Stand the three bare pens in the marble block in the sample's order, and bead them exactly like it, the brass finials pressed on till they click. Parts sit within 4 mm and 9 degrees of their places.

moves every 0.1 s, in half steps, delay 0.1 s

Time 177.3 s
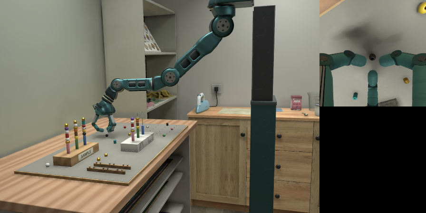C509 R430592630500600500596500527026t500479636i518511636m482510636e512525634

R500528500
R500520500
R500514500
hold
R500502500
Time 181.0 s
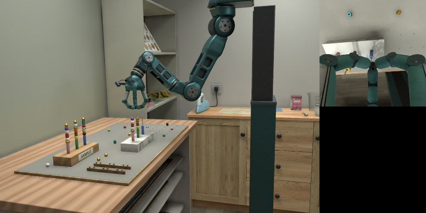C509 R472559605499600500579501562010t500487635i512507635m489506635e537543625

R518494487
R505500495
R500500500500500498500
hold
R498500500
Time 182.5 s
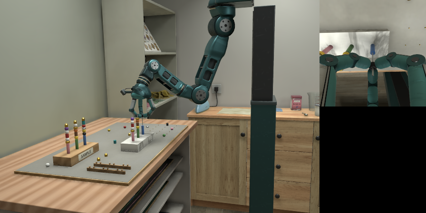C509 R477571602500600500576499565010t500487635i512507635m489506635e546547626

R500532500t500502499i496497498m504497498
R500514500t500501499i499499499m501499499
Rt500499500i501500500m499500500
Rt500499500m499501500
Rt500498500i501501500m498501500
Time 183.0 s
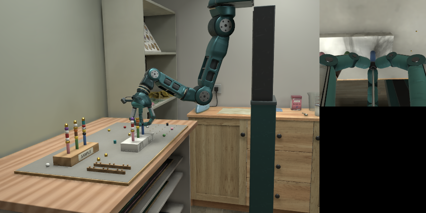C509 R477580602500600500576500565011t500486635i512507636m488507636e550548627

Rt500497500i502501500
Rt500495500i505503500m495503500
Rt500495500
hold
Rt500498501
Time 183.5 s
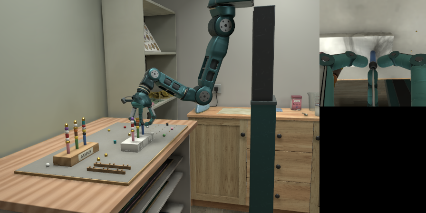C509 R478579602500600500576500565021t500481636i517510636m484509636e550548627

hold
Ri501500501
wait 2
R500484500
R500466500
R500440500
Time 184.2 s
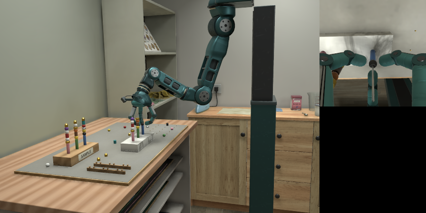C509 R478577602500600500576500565025t500479637i518511637m482510636e549548627

R500424502
R498426502
R493442507500504500500
R476468526500510500500
R458490548500514498500
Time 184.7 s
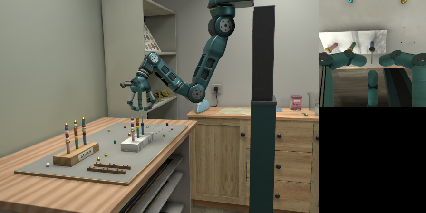C509 R476560604499600500577500564025t500479637i518511637m482510636e541545625

R442506565500518498500
R434514574500520500500
R430520579502522502500
R430524579502524502500
R432528577500524502500
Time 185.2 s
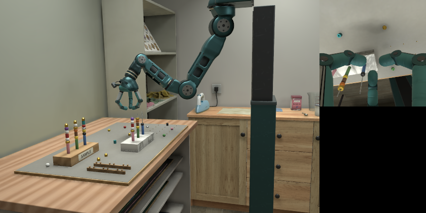C509 R460563622501600500587499549025t500479637i518511637m482510636e532541631

R434528576500524502500
R434530576500524502500
R432532575500524502500
R432536575500524502500
R434538574502524502500
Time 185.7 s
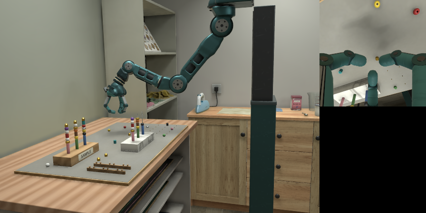C509 R442571643501600500596499528025t500479637i518511637m482510636e522534639

R437542570502522502500
R442542563500520502500
R461538543500514502500
R478530526500510502500
R492516510
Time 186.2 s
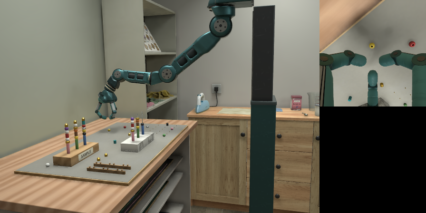C509 R429582659501600500599499511025t500479637i518511637m482510636e511521646

R496504501
hold
R500500498
hold
R500510500e502514498
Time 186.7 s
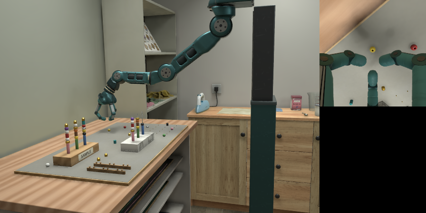C509 R428583659500600500599500510025t500479637i518511637m482510636e509520647

R500526500e500530498
R500538500e500542500
R500538500e500542500
R500528500e500530500
R500514500
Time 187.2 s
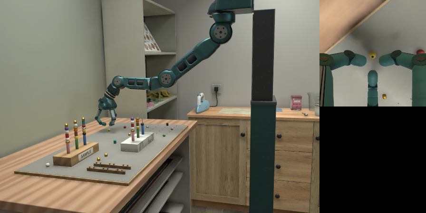C509 R428591659500600500599500510025t500479637i518511637m482510636e510528647

hold
hold
hold
R500502500
R500512500
R500522500
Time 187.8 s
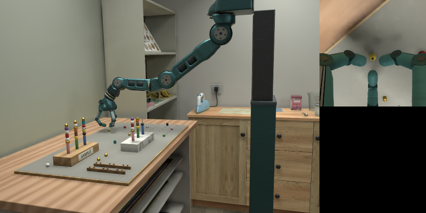C509 R428592659500600500599500510025t500479637i518511637m482510636e509529647

R500526500
R500526500
R500522500
R500514500
R500506500
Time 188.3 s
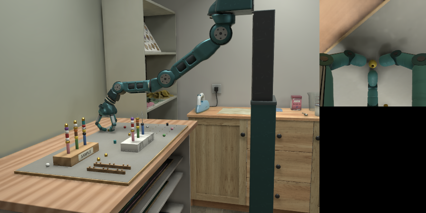C509 R428598659500600500599500510025t500479637i518511637m482510636e508527647

hold
hold
Rt500503500i497498500m502499501
Rt500505500i495497500m504498501
Rt500505500m504498500
Rt500504500i495497500m505497500
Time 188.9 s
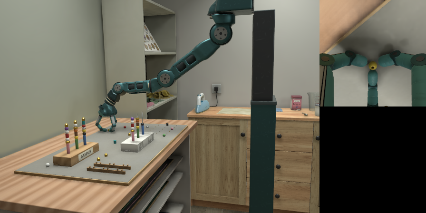C509 R428599659500600500599500510021t500481636i516509637m483510637e508527647

Rt500504500i495497500m505497500
Rt500504500
Rt500499500i499500500m501500500
R500504500t500501498i497498497m503498497
Rt500503497i494497495m505497495
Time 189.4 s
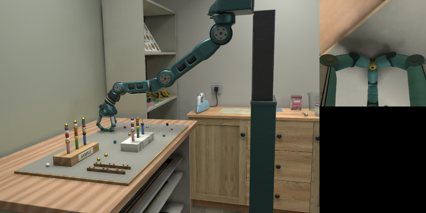C509 R428599659500600500599500510012t500485637i512507637m488507637e508527647

Rt500505497i493496495m507496495
hold
hold
R500496500m505497497
R500482500e502486500
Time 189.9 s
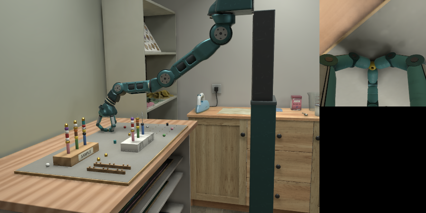C509 R428599659500600500599500510009t500486636i511506636m489506635e508527647

R500466500e502470500
R500458500e502460500
R500464500e500460500
R500478500e500472500
Re500488500
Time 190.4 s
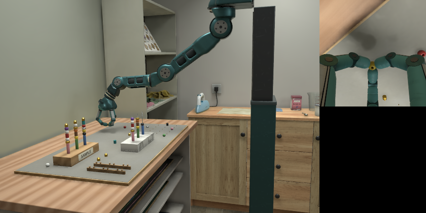C509 R428590659500600500599500510009t500486636i511506636m489506636e508520647

hold
hold
hold
hold
R500492500
R500484500
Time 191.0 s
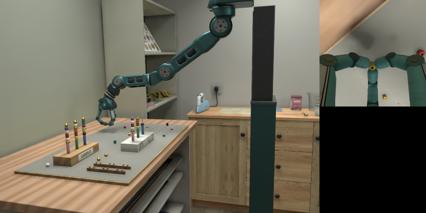C509 R428590659500600500599500510009t500486636i511506636m489506636e508519647

R504474497502498500500
R512466488502494500500
R527456469500488500500
R546452449500484500500
R558452437500480500500
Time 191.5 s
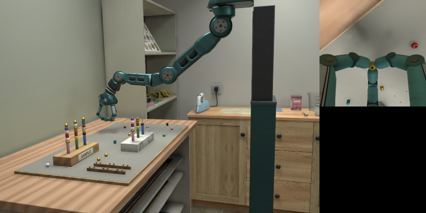C509 R430583656500600501599500515009t500486636i511506636m489506636e513524645

R563456430500478500500
R563458428500478498500
R563460428500478498500
R563464428498476498500
R565466428498476498500t500504497i495496497m505496497
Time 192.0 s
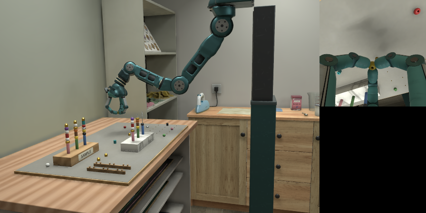C509 R447570638499600501594501533009t500486636i511506636m489506636e525537637

R564466426500476498500
R564466426500476498500i495496496
R566468426500476498500i495496496m505496496
R566472426500478498500i495495496m505496496
R562476426500480498500i495495496m505496496
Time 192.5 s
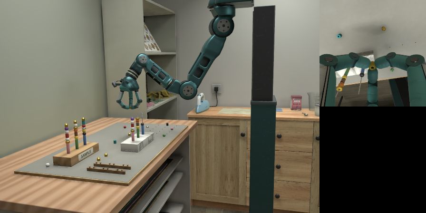C509 R464561619498600501585501553009t500486635i511506636m489506636e534542630

R557480431500482498500i495495496m505496496
R546488447498486498500i495495496m505496496
R529494467498490498500i495495496m505496496
R514498485i495495496m505496496
R503500495i495495496m505496497
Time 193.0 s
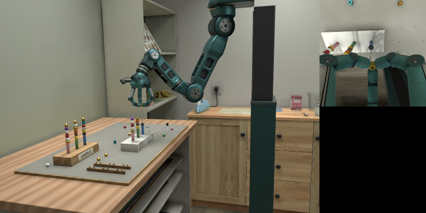C509 R477557603499600500576501565009t500486635i511506636m489506636e539544625

Ri495495496m504496497
Ri495495496m504496497
R498502500i495495496m505496496
R498512500i495495496m505496496
R498522500i495495496m505496496
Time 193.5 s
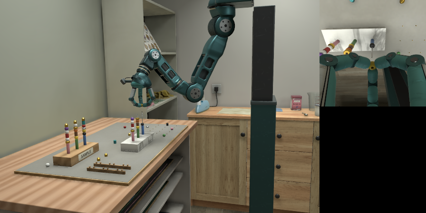C509 R478557603499600500576500565009t500486635i511506636m489506636e539544624

R500526500i495495496m505496496
R500526500i495495496m505496497
R500530500i495495496m504496497
R500538500i495495496m504496497
R500550500i495495496m505496496
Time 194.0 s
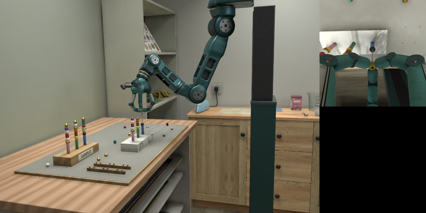C509 R477564603499600500576500565009t500486635i511506636m489506636e543546625

R500558500i495495496m505496496
R500546500i495495496m505496496
R502528500t500503498i496496497m503497497
R500512500t500501499i499499499m501499499
Rt500499500i501500500m499500500
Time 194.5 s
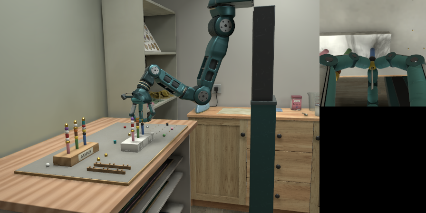C509 R478576603500600500576500565009t500486635i511506636m489506636e549548626

Rt500499500i501501500
Rt500498500i501501500m498501500
Rt500497500i502501500m498501500
Rt500494500i506503500m494503500
Rt500496500
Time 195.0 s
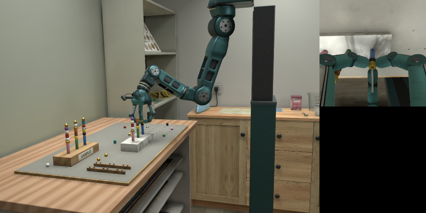C509 R477576603499600500576501565014t500483636i513508636m487508636e549548627

hold
hold
hold
Rt500499501
hold
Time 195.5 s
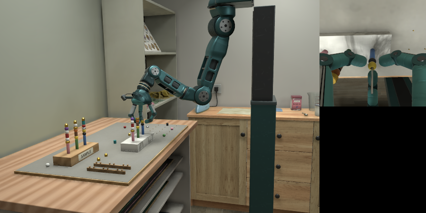C509 R477576603499600500576501565025t500479636i518511636m482510636e549548627

hold
R500484500
R500466500
R500444500
R500430502
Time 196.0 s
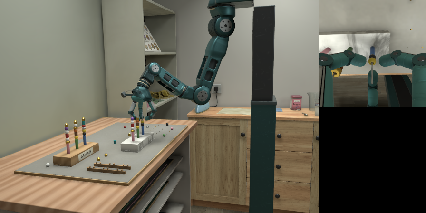C509 R478570603499600500576501565026t500478637i518511636m482510636e546547626

R499438508
R499460520
R502486546
R502506573
R502522591
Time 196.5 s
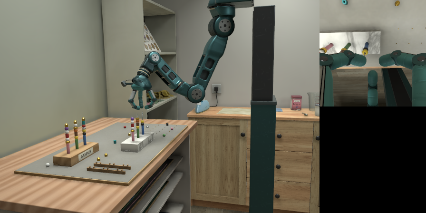C509 R478561610499600500576501565026t500478637i518511636m482510636e541546627

R501528599
R503534601
R503536599
R503540597
R500542595
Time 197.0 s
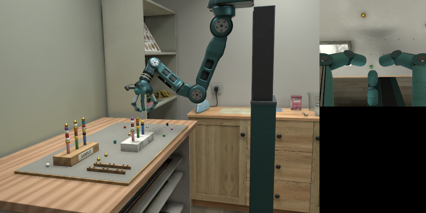C509 R478569636499600500576501565026t500478637i518511636m482510636e546547637

R500542595
R502542595
R502544593
R502548591
R501550587
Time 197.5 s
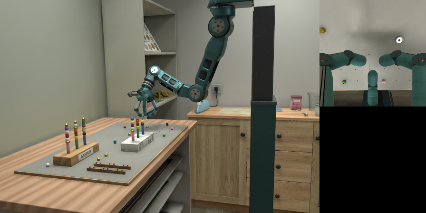C509 R479581661499600499576501565026t500478637i518511636m482510636e548547645

R501548579
R501540555
R501530530
R500516512
R500506502
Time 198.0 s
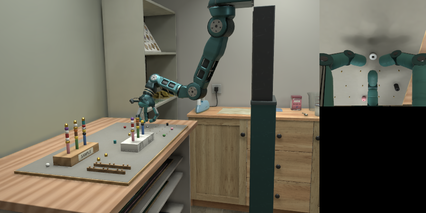C509 R479592677499600500576501565026t500478637i518511636m482510636e547545651

hold
hold
R500510498
R500522498
R502528498502500498500
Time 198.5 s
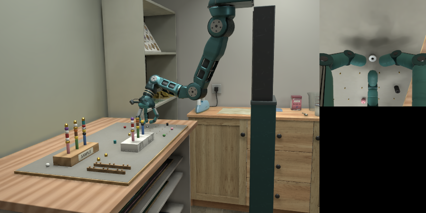C509 R479593676499600500576501565026t500478637i518511636m482510636e547546651

R500528498
R500522500
R500514500
hold
hold
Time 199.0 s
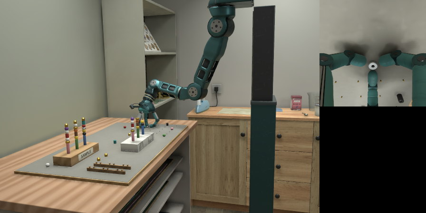C509 R479599676500600501576499565025t500479636i518511636m482510636e547546651

Rt500503500i498499500m502499500
Rt500505500i496498500m504498500
hold
Rt500504500i496498500m504498500
Rt500504500i496498500m504498500
Ri496498500m504498500
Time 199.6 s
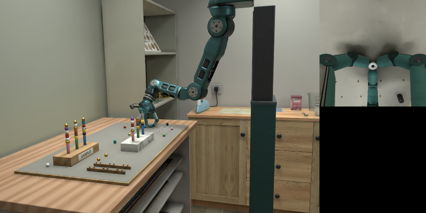C509 R479599676500600501576499565016t500484636i514508636m486508636e547546651

Rt500499500i499500500m501500500
Rt500500499i497498498m503498498
Rt500503497i495497496m505497496
Rt500505497i493496495m506496495
Ri494497496
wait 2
R500494500
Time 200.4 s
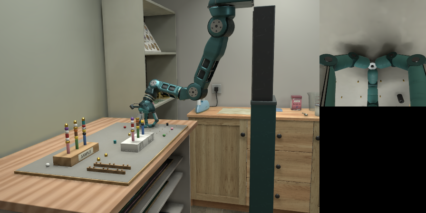C509 R479599676500600501576499565012t500485635i512507636m488507635e547546651

R500486500
R499472494
R499460484
R499448458
R499444433
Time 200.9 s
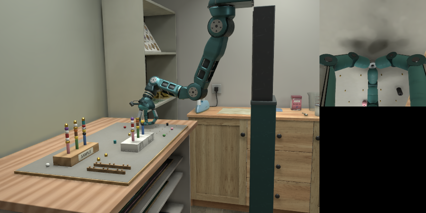C509 R479593675500600501576499565012t500485636i512507636m488507635e547546650

R498442417
R499444413
R499448411
R498452409498500500500
R498452409
